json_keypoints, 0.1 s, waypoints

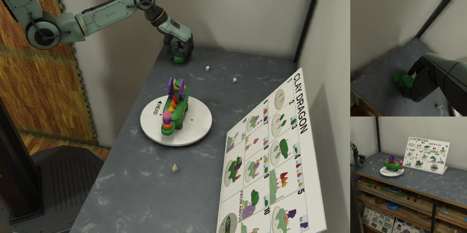R 624 3 26, 0 0 -100, 90 -43 0, 22, tips 19 27 148, 22 85 150, 8 53 82, -13 49 73. Base. Camera 251 -992 715, 24 68 -69, 94 -34 -1
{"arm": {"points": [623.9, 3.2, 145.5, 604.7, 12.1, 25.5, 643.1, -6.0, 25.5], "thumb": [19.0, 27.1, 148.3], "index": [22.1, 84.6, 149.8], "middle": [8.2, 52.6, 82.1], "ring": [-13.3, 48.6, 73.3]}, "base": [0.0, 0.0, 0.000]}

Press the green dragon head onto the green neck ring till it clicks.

{"arm": {"points": [625.1, 3.9, 148.6, 611.4, 8.9, 28.7, 636.7, -2.7, 28.5], "thumb": [23.6, 67.5, 134.3], "index": [26.6, 45.3, 134.5], "middle": [8.2, 52.6, 79.6], "ring": [-13.3, 49.6, 71.1]}}
